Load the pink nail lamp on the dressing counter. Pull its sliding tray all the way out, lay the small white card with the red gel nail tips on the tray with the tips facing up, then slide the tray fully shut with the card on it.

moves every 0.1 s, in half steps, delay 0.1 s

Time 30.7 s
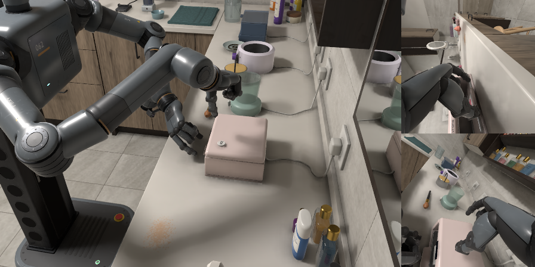C536 R516623459516597519561475575048t517502623i527589625m506544575r487540567e421611389 L496659463577561483512513598044t517495624i527412625m506456575r487460566e455623584

R433474459e442492456 L441458541i500501500
R437476463 L451464536
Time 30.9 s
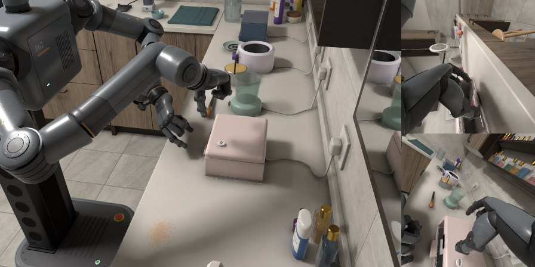C536 R509620454516597519561475575048t517502623i527589625m506544575r487540567e415610384 L489654467577561482512513598044t517495624i527413625m506456575r487460566e453621588

R454482471 L464474525
R470488480 L477482516
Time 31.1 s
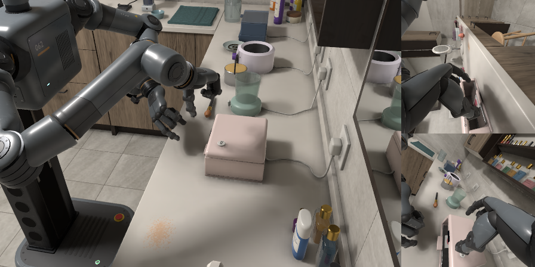C536 R503618451516597519561475575048t517502623i527589625m506544575r487540567e410609381 L485651470577561483512513598043t517495624i527413625m506456575r487460566e452619591

R485494489 L491490509
hold
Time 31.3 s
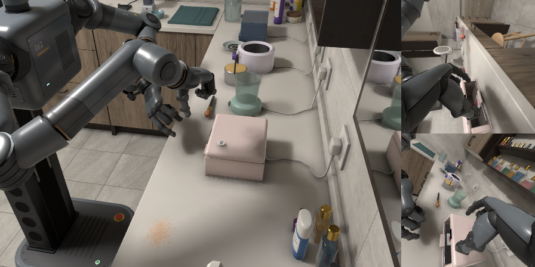C536 R501617450516597519561475575048t517502623i527589625m506544575r487540567e408609380 L483650471577561483512513598043t517495624i527413625m506456575r487460566e451618593

hold
hold
hold
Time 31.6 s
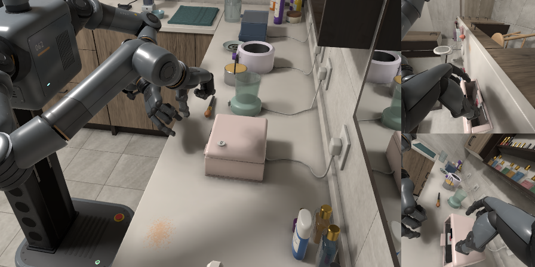C536 R501617450515597519561476575048t517502623i527589625m506544575r487540567e408609380 L483650471577561483512512598043t517495624i527413625m506456575r487460566e451618593

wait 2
L498500502
hold
